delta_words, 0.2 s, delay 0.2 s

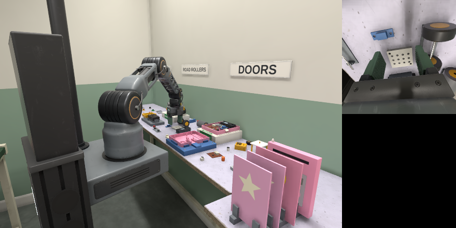R 18 346 1218, -3 100 6, 84 -1 54, 64. Base. Camera 385, -1 23 97, 100 2 0

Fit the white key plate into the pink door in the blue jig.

R down 11 tipaway 0 B500500500
